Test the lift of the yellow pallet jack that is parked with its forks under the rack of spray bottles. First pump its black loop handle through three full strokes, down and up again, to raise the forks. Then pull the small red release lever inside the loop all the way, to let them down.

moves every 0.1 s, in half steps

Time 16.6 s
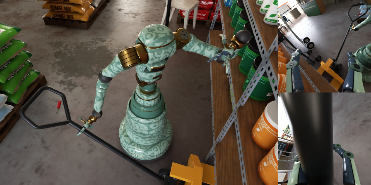C547 R404773410434539436474568569014t500487597i500512597e448706472 L588643426428545447465543583083t500550596i500451597e621676484

hold
R504488499501500504500
R517468495502500508500
R533446492502500512500e505486538
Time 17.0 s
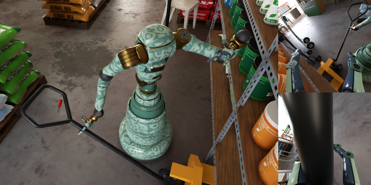C547 R407768408432538437471566570013t500488597i500512597e449705475 L588643426428545447465543583083t500550596i500451597e621676484

R544432487502500514500e505482538
R554426484505500515500e508484535
R559424482505498517500
R563426481506498519500
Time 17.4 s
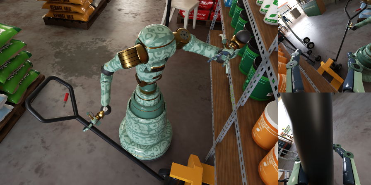C547 R420751404429532437463559572013t500488597i500512597e450702483 L588643426428545447465543583083t500550596i500451597e621676484

R565428481506500519500t500502499
R567430480505500517500
R571432479505500517500t500501499
R573434478506500519500t500501500
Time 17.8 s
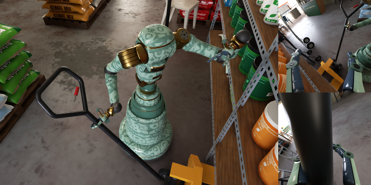C547 R436735399425525439457551574014t500488596i500512597e455704484 L588643426428545447465543583083t500550596i500451597e621676484

R575438478504500520500e523526481
R577440477504500520500e527532473
R579442477506498519500
R582446475505498517500
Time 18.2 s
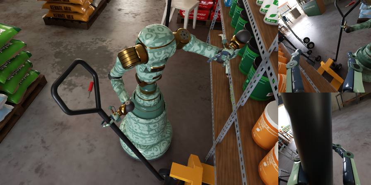C547 R452723394422518440451542576014t500487596i500512597e461711479 L588643426428545447465543583083t500550596i500451597e621676484

R584450475505500517500 L496498501
R586452474506500519500
R586454474506498519500
R588458474506498519500
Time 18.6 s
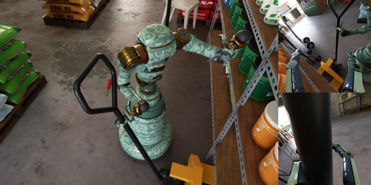C547 R471712388420510441446532578014t500487596i500512597e474719468 L588643426428545447465543583083t500550596i500451597e621676484

R590462473505498517500
R592464473503498518500
R594468472504498520500t500503500
R594472472506498519500e568502442
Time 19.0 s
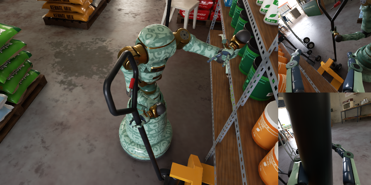C547 R492705382420501441442522579014t500487596i500512597e490722456 L588643426428545447465543583083t500550596i500451597e621676484

R594474472506500519500e566494443
R596478471505498517500e569488446
R598482471505498517500
R594486472505498517500
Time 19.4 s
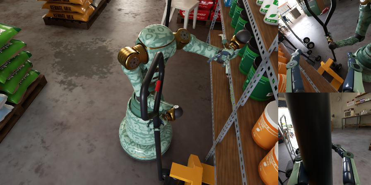C547 R516699374420492441440509580013t500488597i500512597e505720444 L588643426428545447465543583083t500550596i500451597e621676484

R586488474505498517500
R569492479504498513500t500501500
R546496486502498508500
R504498501
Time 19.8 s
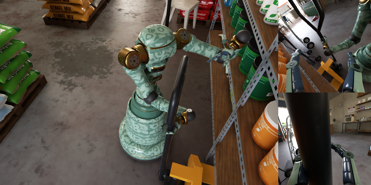C547 R529698370421487440440502580015t500486597i500512597e516715437 L588643426428545447465543583083t500550596i500451597e621676484

R466500512499498496500t500502499
R432504522497500488500
R412508528495500485500t500503499
R401512532495498483500e430526540
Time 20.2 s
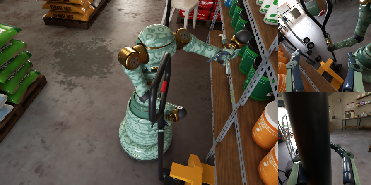C547 R515699374420493441440510580015t500487596i500512597e509719443 L588643426428545447465543583083t500550596i500451597e621676484

R395516533495498483500t500503500
R395520533495498483500
R395524533495500483500t500504500
R395526533495500483500
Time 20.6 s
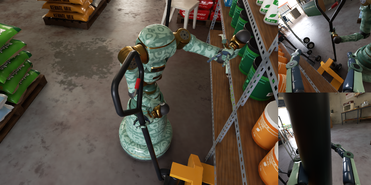C547 R494704381420501441442520579014t500487596i500512597e493722453 L588643426428545447465543583083t500550596i500451597e621676484

R395530533495500483500
R397534533493500483500
R399538532492500481500e420482553
R401542532494500481500e422474553
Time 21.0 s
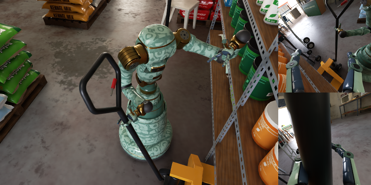C547 R473712388420509440445532578013t500488597i500512597e477720465 L588643426428545447465543583083t500550596i500451597e621676484

R401546532495500483500e428468553
R403550531495500483500t500502499
R402552529494500481500
R404556529494500481500
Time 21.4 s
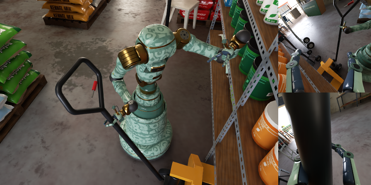C547 R454722394422517440450542576013t500488596i500512597e463713476 L588643426428545447465543583083t500550596i500451597e621676484

R407560530495500483500
R409562529495500483500t500502500
R410566527494500481500
R412570526494500481500
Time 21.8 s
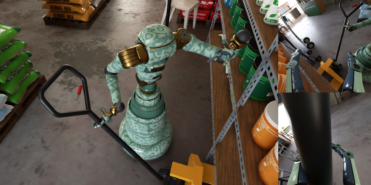C547 R436735399425524439456551574014t500487596i500512597e455705483 L588643426428545447465543583083t500550596i500451597e621676484

R414572528495500483500
R416576527495500483500
R418580526494500481500e478492488
R422582525494500481500e480498481
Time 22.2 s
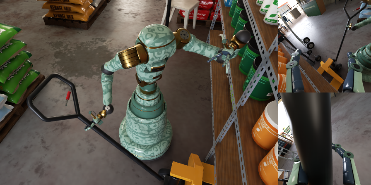C547 R420751405429531437463559571014t500487596i500512597e451702483 L588643426428545447465543583083t500550596i500451597e621676484

R423584523495500483500e486508473
R427584522495500483500e490516465
R433582520495502483500t500503500e491518457
R447568518496502487500
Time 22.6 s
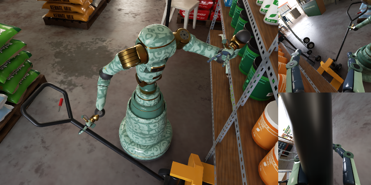C547 R407768409432537436471566569014t500487596i500512597e448704477 L588643426428545447465543583083t500550596i500451597e621676484

R460552514497500490500
R476530509498500494500
hold
hold
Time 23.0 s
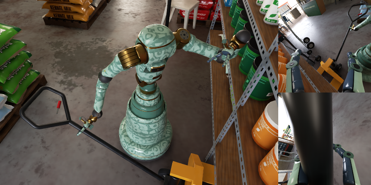C547 R404773410434539436473568569014t500488597i500512597e447706472 L588643426428545447465543583083t500550596i500451597e621676484

hold
hold
R504488499501500502500
R517468495502500506500
